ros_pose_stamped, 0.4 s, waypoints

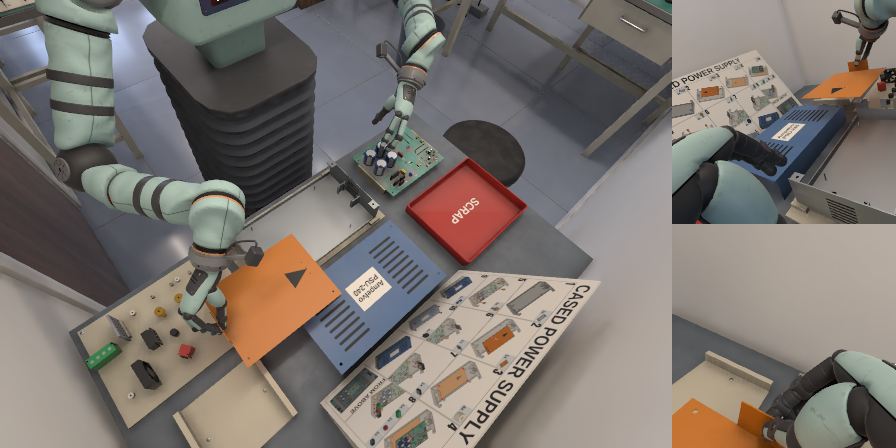R 510 -380 128, 50 0 -86, 1 -100 0, 0, tips 13 36 103, 18 43 104, 3 43 105. L 381 123 153, -12 -49 -86, -83 53 -19, 80, tips 13 7 104, 18 -84 106, 3 -86 105. Base. Camera 699 -352 731, -31 37 -88, 65 75 8
right_pose: {position: {x: 0.5099, y: -0.3805, z: 0.1278}, orientation: {x: 0.965, y: 0.005, z: 0.261, w: 0.001}}
right_gripper: {position: 0.0000}
right_thumb: {thumb_x: 0.0132, thumb_y: 0.0359, thumb_z: 0.1034}
right_index: {index_x: 0.0176, index_y: 0.0430, index_z: 0.1043}
right_middle: {middle_x: 0.0034, middle_y: 0.0429, middle_z: 0.1051}
left_pose: {position: {x: 0.3806, y: 0.1229, z: 0.1530}, orientation: {x: 0.444, y: -0.857, z: 0.199, w: 0.171}}
left_gripper: {position: 0.0795}
left_thumb: {thumb_x: 0.0126, thumb_y: 0.0070, thumb_z: 0.1043}
left_index: {index_x: 0.0178, index_y: -0.0844, index_z: 0.1058}
left_middle: {middle_x: 0.0035, middle_y: -0.0857, middle_z: 0.1055}
base: {forward: 0.0000, left: 0.0000, turn_left: 0.000}

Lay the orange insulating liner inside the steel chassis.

right_pose: {position: {x: 0.4266, y: -0.2581, z: 0.1260}, orientation: {x: 0.966, y: 0.002, z: 0.260, w: 0.001}}
right_thumb: {thumb_x: 0.0182, thumb_y: 0.0700, thumb_z: 0.0804}
right_index: {index_x: 0.0156, index_y: 0.0205, index_z: 0.0905}
right_middle: {middle_x: 0.0045, middle_y: 0.0293, middle_z: 0.0971}
left_pose: {position: {x: 0.3806, y: 0.1239, z: 0.1531}, orientation: {x: 0.444, y: -0.857, z: 0.200, w: 0.171}}
left_gripper: {position: 0.0796}
left_thumb: {thumb_x: 0.0128, thumb_y: 0.0066, thumb_z: 0.1048}
left_index: {index_x: 0.0178, index_y: -0.0856, index_z: 0.1058}
base: {forward: 0.0000, left: -0.0001, turn_left: 0.000}
